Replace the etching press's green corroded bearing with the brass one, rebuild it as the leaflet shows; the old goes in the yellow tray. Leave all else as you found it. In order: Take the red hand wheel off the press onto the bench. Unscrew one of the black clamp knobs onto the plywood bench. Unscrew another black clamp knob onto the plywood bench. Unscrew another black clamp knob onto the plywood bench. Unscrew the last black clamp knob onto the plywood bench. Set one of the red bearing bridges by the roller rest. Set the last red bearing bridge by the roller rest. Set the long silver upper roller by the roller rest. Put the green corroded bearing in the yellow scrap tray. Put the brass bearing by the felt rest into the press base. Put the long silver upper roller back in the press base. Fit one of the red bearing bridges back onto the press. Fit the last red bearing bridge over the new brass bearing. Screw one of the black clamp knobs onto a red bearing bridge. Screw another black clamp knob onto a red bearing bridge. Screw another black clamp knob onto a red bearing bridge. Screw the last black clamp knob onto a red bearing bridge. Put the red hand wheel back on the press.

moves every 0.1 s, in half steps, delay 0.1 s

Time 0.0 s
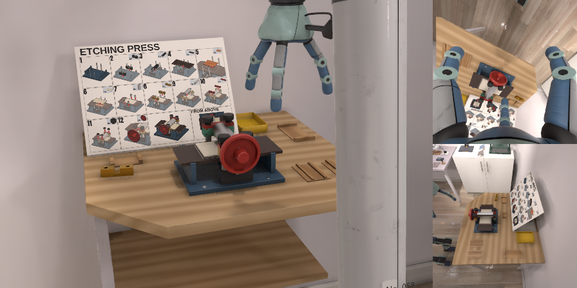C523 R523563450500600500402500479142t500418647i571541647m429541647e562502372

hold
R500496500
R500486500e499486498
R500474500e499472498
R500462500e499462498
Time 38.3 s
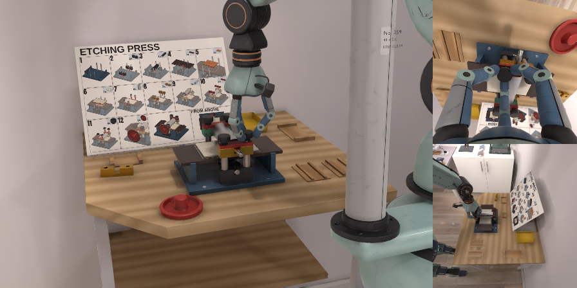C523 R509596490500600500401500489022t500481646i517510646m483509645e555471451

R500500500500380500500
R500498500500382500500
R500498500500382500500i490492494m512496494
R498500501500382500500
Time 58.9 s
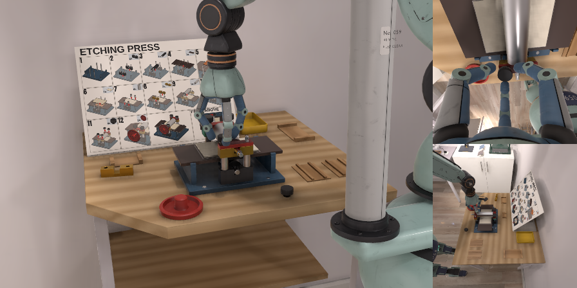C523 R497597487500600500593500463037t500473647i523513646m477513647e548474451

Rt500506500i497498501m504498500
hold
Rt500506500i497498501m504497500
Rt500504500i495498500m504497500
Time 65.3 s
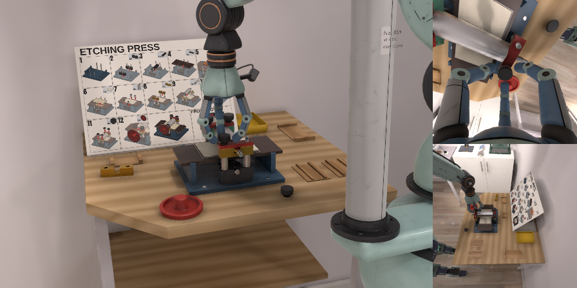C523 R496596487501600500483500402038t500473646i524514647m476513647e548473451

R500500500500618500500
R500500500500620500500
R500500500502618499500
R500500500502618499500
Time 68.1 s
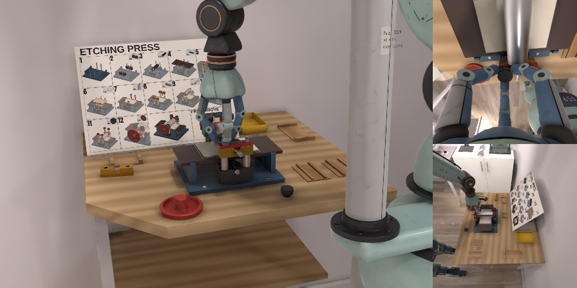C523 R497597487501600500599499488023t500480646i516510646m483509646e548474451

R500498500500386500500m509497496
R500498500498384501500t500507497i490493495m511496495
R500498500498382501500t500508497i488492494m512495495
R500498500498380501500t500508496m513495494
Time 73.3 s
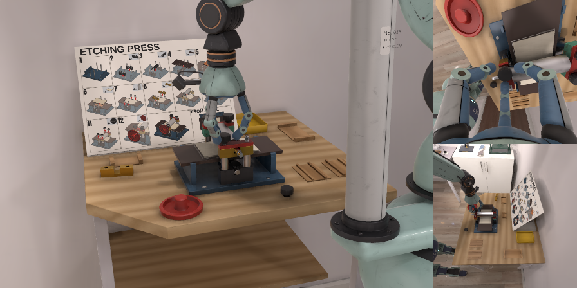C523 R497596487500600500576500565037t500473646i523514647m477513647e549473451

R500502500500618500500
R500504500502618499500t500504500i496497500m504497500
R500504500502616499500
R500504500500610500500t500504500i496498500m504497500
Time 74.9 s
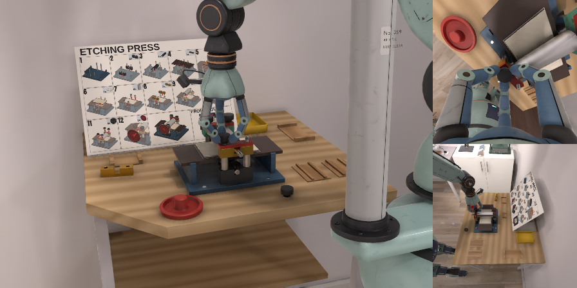C523 R497597487500600500554500584022t500481645i517509646m483509646e548474451

R500498500500382500500
R500498500498382501500m513495494
R500500500498382501500
R500500500500384500500
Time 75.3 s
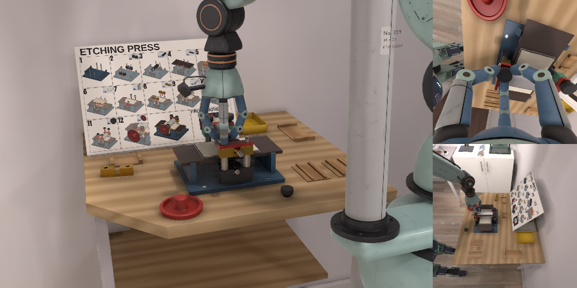C523 R497597486500600500478500598022t500481646i516509646m483508646e548474451

R500498500500382500500
R500498500500382500500
R498500501500384500500
R498500501499382498500
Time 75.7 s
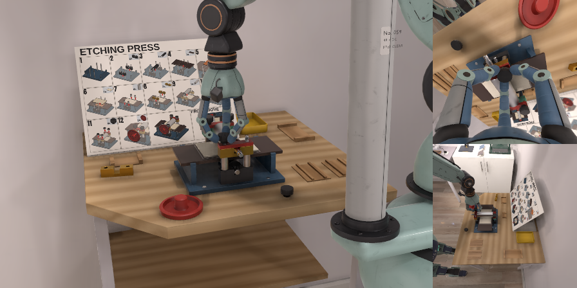C523 R497597486500600501410500544022t500481646i516509646m483508646e548474451

R498498501497382499500i489494495m514496494
R498500501498382501500
R500500500500382500500
R500498500500382500500
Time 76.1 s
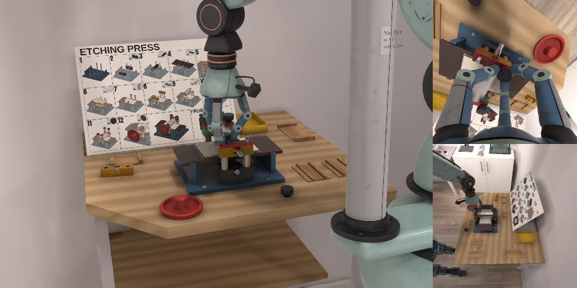C523 R497596487500600500415501447022t500481646i517509646m484509646e548474451

R498500501498382501500
R498500501498382501500
R499498498500382500500
R499500498500382500500
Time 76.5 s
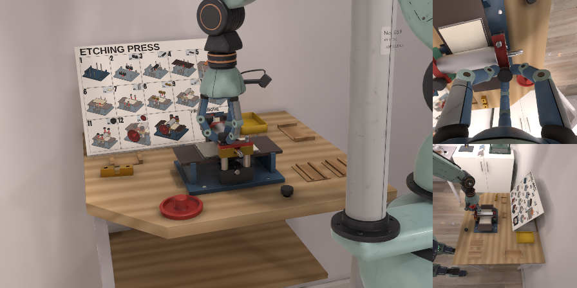C523 R497596487500600500489500401022t500481646i517509646m484509646e548474451

R500500500500382500500t500506497i491496495m509496495
R500498500500382500500t500502499i497499499m503499499
R499500498498390501500t500499500i501500500m499500500
R499500498498432501500t500497500i503501500m498502500
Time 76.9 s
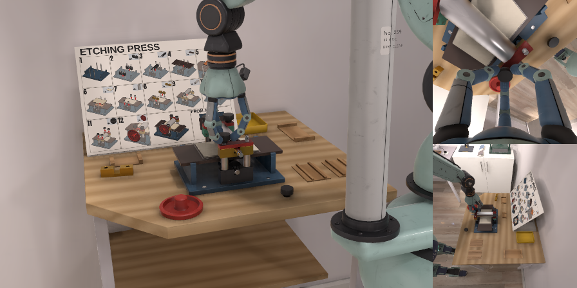C523 R497596487500600500565500424025t500480646i519510646m482509646e548474451

R500500500500478500500t500495500i504502500m496503500
Rt500494500i505503500m495504500
Ri503503500
R500498500500508500500
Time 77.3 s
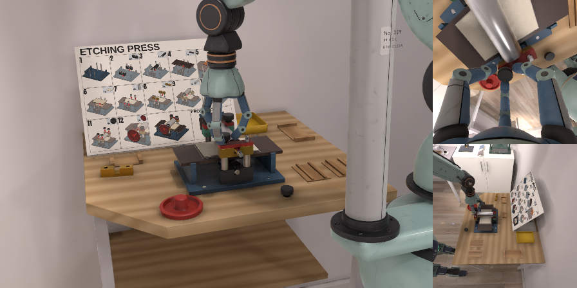C523 R497596486500600500569500427036t500474646i523512646m478513646e548474451

R500496500500550500500
R500494500500596500500t500500501
R500494500502614499500
R500498500502616499500
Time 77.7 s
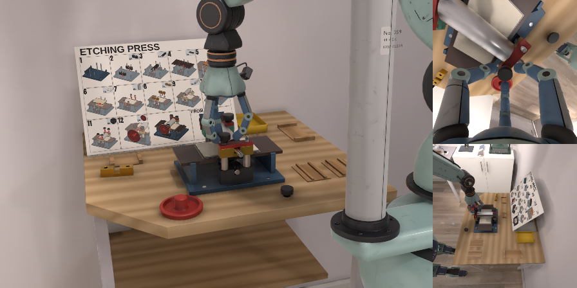C523 R497595487500600500505500400037t500473647i523513646m477514646e549473450

R500500500500618500500
R500500500500618500500
R500500500500618500500
R500500500500616500500
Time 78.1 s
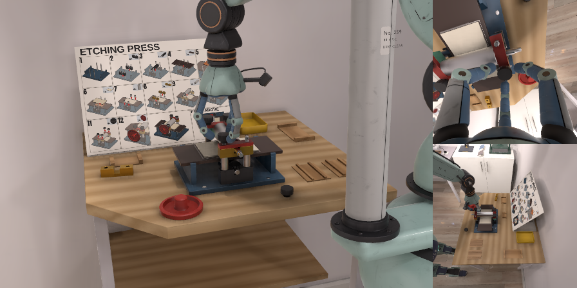C523 R497595486500600500424500434037t500473647i523513646m477514646e549473450

R500500500502618499500
R500500500502618499500
R500500500500618500500
R500500500500618500500
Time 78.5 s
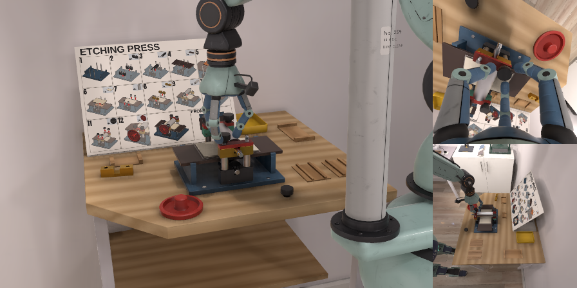C523 R497595486500600500400500507037t500473647i523513646m477514646e549473450

R500500500500618500500
R500500500500618500500
R500500500502618499500
R500500500502618499500
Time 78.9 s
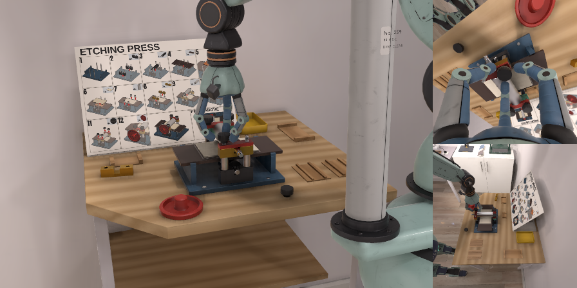C523 R497595486501600500443500582037t500473647i523513646m477514646e549473450

R500500500500618500500
R500500500501618502500
R500500500503616501500
R500500500502618499500
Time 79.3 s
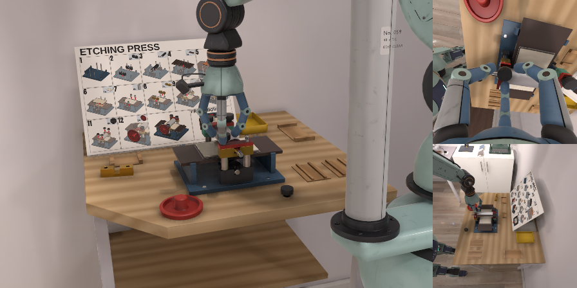C523 R497595486500600500540499592037t500473647i523513646m477514646e549473450

R500500500500616500500
R500500500500616500500
R500502500500618500500
R500504500502618499500t500506500i497498501m503498501
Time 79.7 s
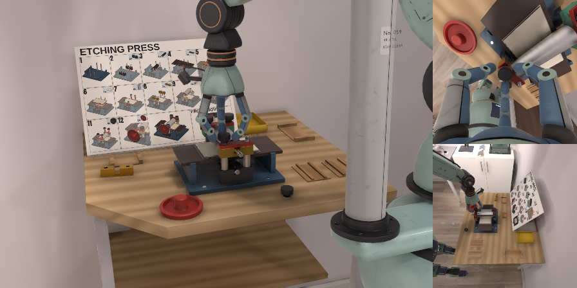C523 R496596487500600500597500525037t500474647i523513646m477514646e549473451

R500504500502618499500
R500504500502608499500t500506500i496498500m504498500
R500504500500568500500i495497500m505497500
R500502500500524500500t500504499i495497498m505497498
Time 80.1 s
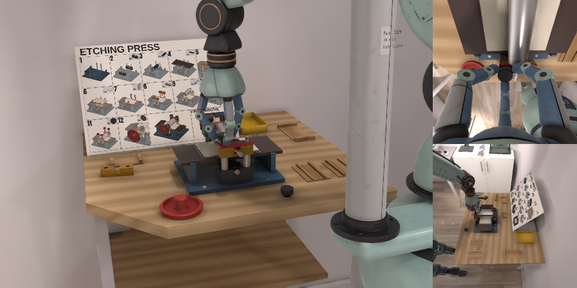C523 R496596487500600500593500464027t500480647i519511647m481511647e548474451

Rt500501500i497498500m503498500
Rt500505498i495497497m505497497
R500500500500490500500t500508496i490495495m510494495
R500500500500450500500t500510496i488493494m512493494
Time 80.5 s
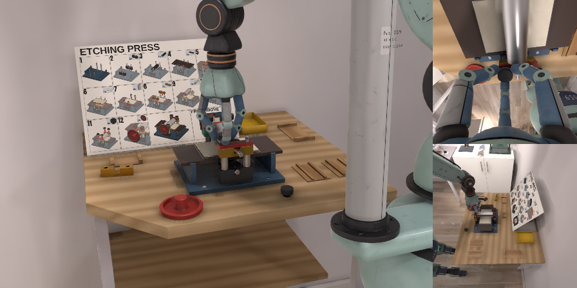C523 R497597487501600500596500470023t500482646i517511646m483510646e548474451

R500498500500406500500t500510496
R500498500498386501500t500510496i488492494m513493494
R500498500498382501500
R500498500500384500500i489491494
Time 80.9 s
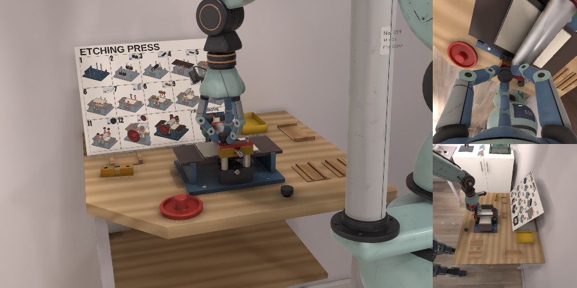C523 R497596487500600500591500542022t500482646i516511646m483510646e548474451

R500498500500382500500
R500498500498382501500t500509496i491492495m512494494
R500498500498382501500
R500498500498382501500
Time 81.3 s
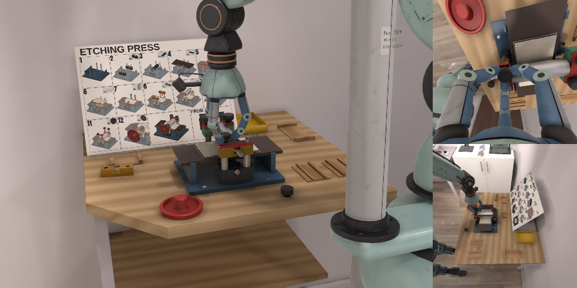C523 R497596486500600500511500599022t500482646i516510646m483510646e548473451

R498498501500382500500m511495495
R498498501500384500500
R498498501500382500500
R498498501498382501500
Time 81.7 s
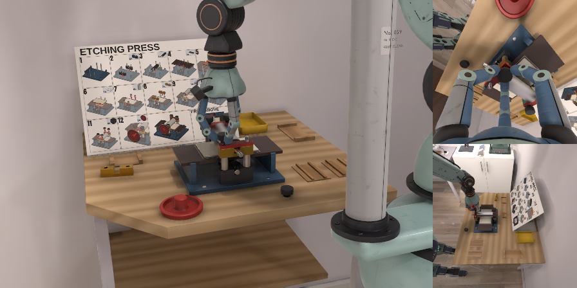C523 R497596486500600500429500571022t500482646i516510646m483510646e548473451

R498498501498384501500
R498498501500384500500i491492495m512495494
R498498501500382500500
R497498499500382500500
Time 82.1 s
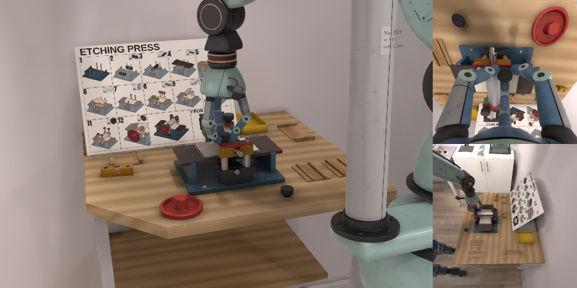C523 R497596487500600500401500489022t500481647i517509646m483510646e548474451

R499498498500384500500t500511495
R499498498500382500500i489492494m512494494
R500498500499382498500
R500498500499382498500
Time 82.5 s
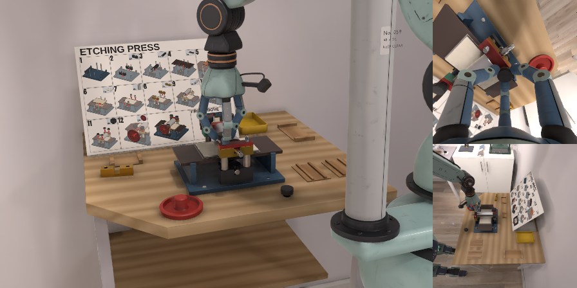C523 R497596487501600500438501422022t500481646i517509646m483510646e548474451

R500498500498382501500
R500498500498382501500
R500498500500382500500t500509496i492494496m509495496
R499498498500384500500t500503499i497498499m503498499
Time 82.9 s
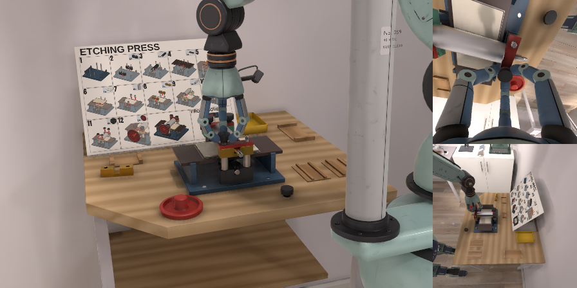C523 R497596487500600500533500406023t500481646i517510646m483510646e548474451

R500498500498392501500t500499500i501500500m499500500
R500498500498432501500t500497500i502501500m497502500
R500500500500476500500t500495500i504502500m496503500
Rt500492500i506503500m494504500
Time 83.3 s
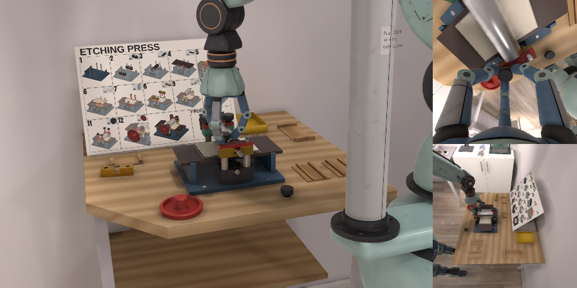C523 R497596487500600500568500427029t500478647i520512647m481511646e548473451

Rt500494500m496502500
Rt500497500i502501500
R500498500500508500500
R500496500500550500500
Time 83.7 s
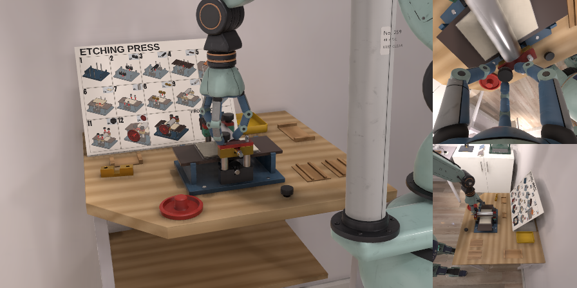C523 R497596487500600500563500422038t500473647i523514647m477513646e548473451

R500494500500594500500
R500494500502614499500
R500498500502616499500
R500500500500618500500
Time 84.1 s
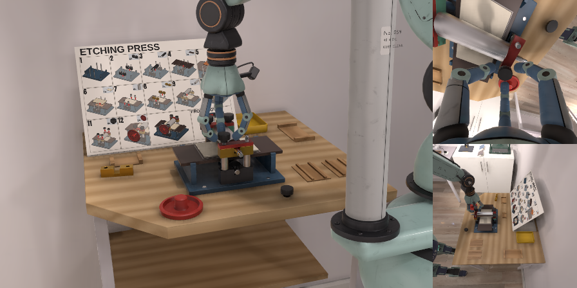C523 R497595486500600500482500402038t500473647i523513647m477513646e549473450

R500500500500618500500
R500500500502618499500
R500500500502618499500
R500500500500616500500
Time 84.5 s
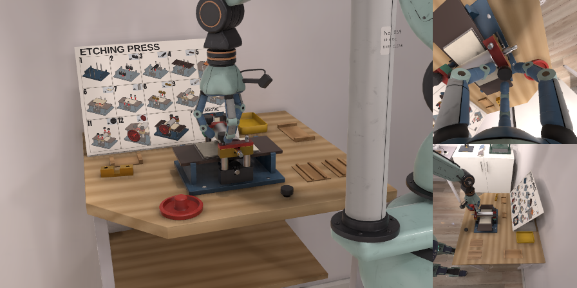C523 R497595487501600501418501443038t500473647i523513647m477513646e549473450

R500500500500618500500
R500500500500618500500
R500500500500618500500
R500500500502616499500
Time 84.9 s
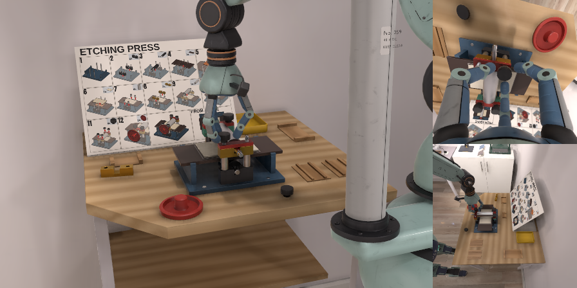C523 R497595486500600500408501540038t500473647i523513647m477513646e549473450

R500500500502618499500
R500500500501618502500
R500500500501618502500
R500500500500618500500
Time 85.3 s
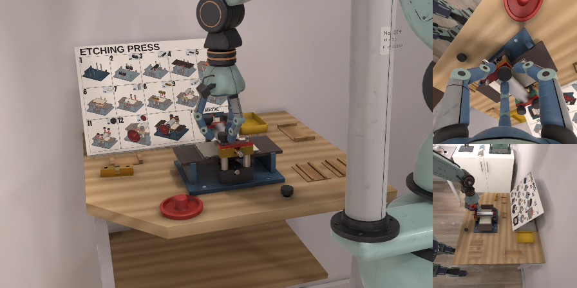C523 R497595486500600500463500593038t500473647i523513647m477513646e549473450

R500500500502618499500
R500500500502618499500
R500500500500618500500
R500500500500618500500
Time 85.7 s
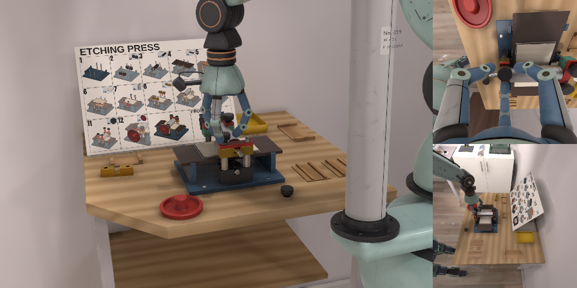C523 R496595486500600500550500587038t500473647i523513647m477513646e549473450

R500500500500618500500
R500502500502618499500
R500504500502618499500t500505500i496497500m504498500
R500504500502616499500
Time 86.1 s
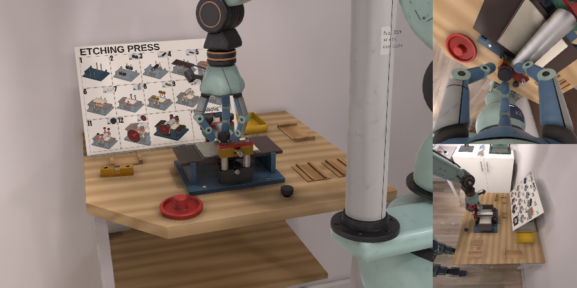C523 R496595487500600500599500514037t500474647i523513647m477513646e549473451

R500504500502608499500t500505500i495498500
R500502500500568500500t500505500i496498500m504498500
Rt500501500i499500500m501499500
R500500500t500504499i495497498m504497499
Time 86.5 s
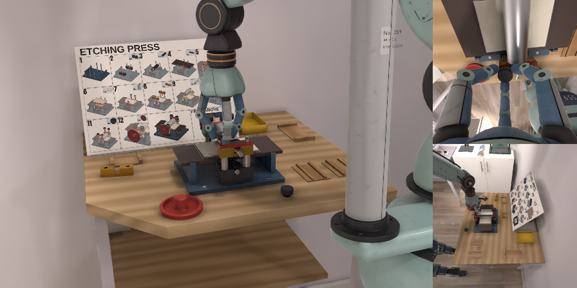C523 R497596487500600500593499463026t500479647i518511647m482511646e548474451

Rt500507497i490494495m509495496
R500500500500492500500t500511495i486492493m513493494
R500500500500450500500
R500500500500406500500t500506498i491495496m507496497
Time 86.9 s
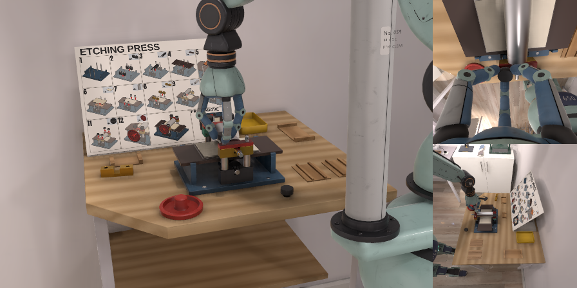C523 R497596487501600500599499488022t500481646i516510646m483509646e548474451

R500498500500386500500t500506497i491494495m509497496
R500498500498382501500t500507497i490493495m510496495
R500500500498382501500t500509496i489492494m512496494
R500498500498384501500i488491494m513495494
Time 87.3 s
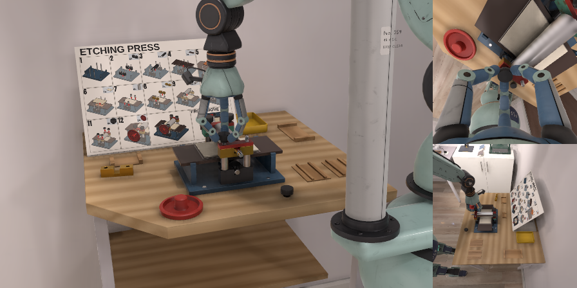C523 R497596486501600500572500570022t500481646i516510646m483509645e548474451

R500498500500382500500i489491494m513496494
R500500500500382500500
R500498500498382501500
R498498501498382501500
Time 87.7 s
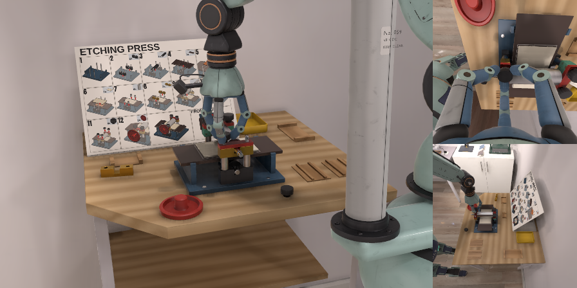C523 R497596486500600500500500600022t500481646i516510646m483509645e549473451

R498498501498384501500
R498498501500382500500
R498500501500380500500
R498500501498382501500
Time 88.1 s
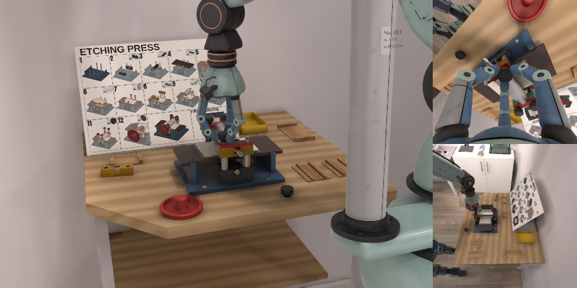C523 R497596487500600500422500562022t500481646i517509646m483509645e549473451

R498500501498384501500
R499500498500382500500
R499500498500382500500
R499500498500382500500
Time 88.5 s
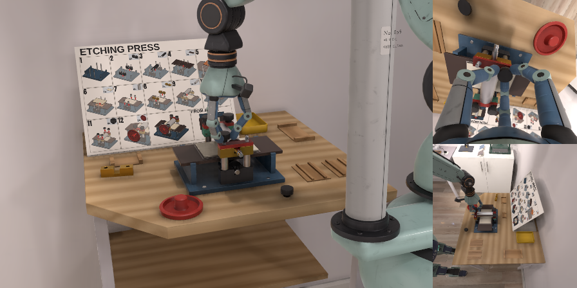C523 R497596487500600500406500467022t500481646i517509646m484509645e549473451

R500500500500382500500
R500500500499382498500
R499500498499384498500
R499498498498382501500
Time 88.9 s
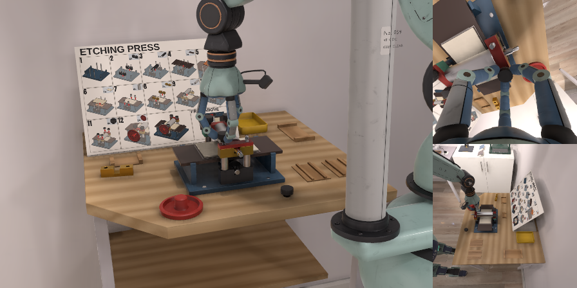C523 R496596487501600500467500406022t500481646i517509646m484509645e548473451

R500496500498384501500m511496496
R500494500500384500500
R500488500500382500500
R500484500498390501500
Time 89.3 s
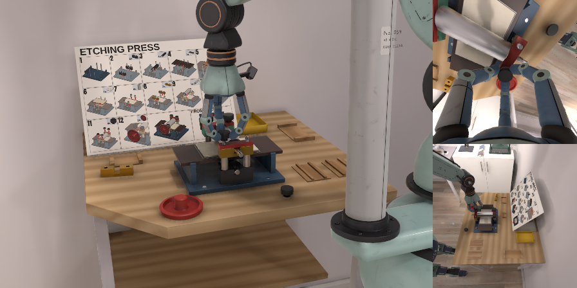C523 R497594486501600500543500410022t500481646i517509646m484509646e549473450

R500490500500432500500i487493493m511495495
R500498500500478500500
Rt500508497i489494495m509497496
Rt500506498i491495496m507498497
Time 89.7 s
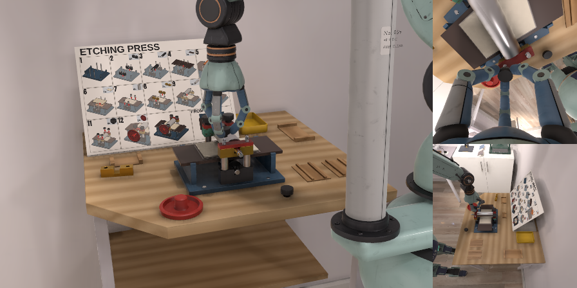C523 R496593486500600500568500427022t500481646i517509646m484509646e550472450

R500498500500502500500
R498494501500510500500
R496488500500522500500t500506497
R485490496500546500500
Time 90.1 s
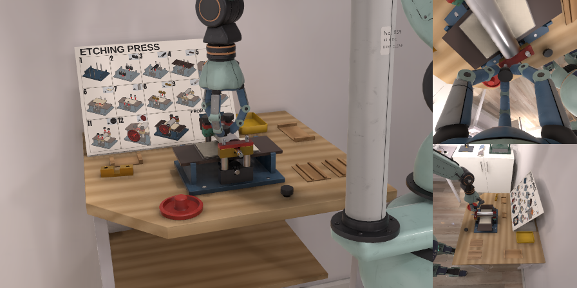C523 R496591486500600500558500419022t500481646i517509646m483510646e550472449

R473496495502570499500
R455508493502590499500t500507497i490494495m509496496
R439520489500602500500t500508497i488493494m510495495
R431530486500604500500t500509496i487492493m511495494
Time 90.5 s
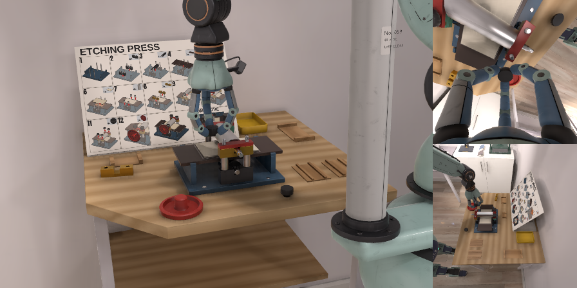C523 R487593485501600500502500400022t500481646i517509646m484509646e544475450

R425536486501606502500
R423544487503608501500
R425548486500608500500
R424552485501608502500
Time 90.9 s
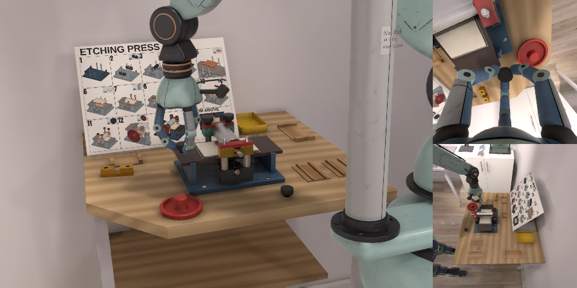C523 R468604481501600500422501438022t500481646i517509646m484509645e531486452

R427556486503606501500
R435560488503606501500
R444560489501604502500
R461554492501590502500
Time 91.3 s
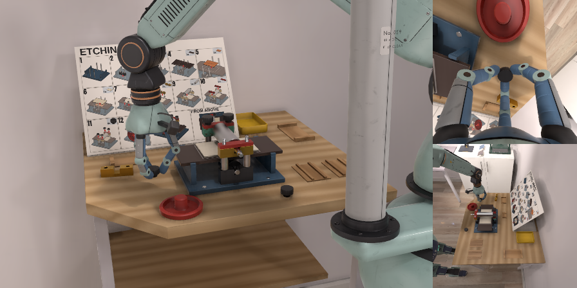C523 R454617478501600500401501512022t500481646i517509646m484509645e518499453

R479546497501568502500
R491534500501538502500
R498524501
R500512500t500507497i488494494m509497497
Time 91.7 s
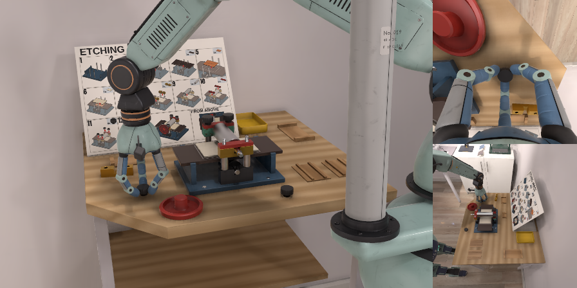C523 R452623478501600500407501536022t500481646i517509646m484509645e514506453

R500504500501500502500t500505498i490495496m506498498
R500502500t500506497i490495495m507498497
Rt500507497i489494494m509497496
Rt500506498i491495496m508497497
Rt500502499i497498499m503499499
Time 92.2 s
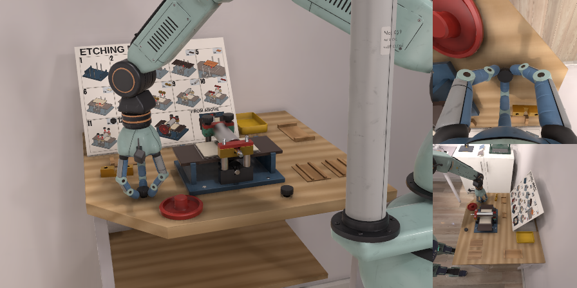C523 R452624478500600500407500536024t500480646i518510646m483510646e514506453

Rt500499500i501501500m499501500
Rt500497500i503502500m497502500
Rt500495500i504503500m496503500
Rt500494500i505503500m494504500
Rm496502501
hold
